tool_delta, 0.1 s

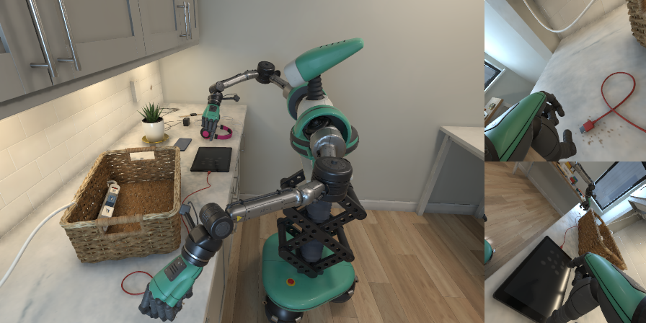R -136 483 1184, -15 99 -5, -2 -6 -100, 69, tips 15 -10 124, 15 104 124, 6 44 74, -10 40 66, -21 39 60. L -148 543 360, -4 100 -4, 79 5 61, 15, tips 17 -26 106, 17 -69 108, 6 -44 74, -10 -40 66, -21 -39 60. Base. Camera 1494, 0 47 88, 100 -1 0

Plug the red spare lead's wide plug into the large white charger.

R500500500500500500499t500500500i500499501m500500500r500500500l500500500 L502501505500500500501t500500501i500500500m500500500r500500500l500500500 B500500500
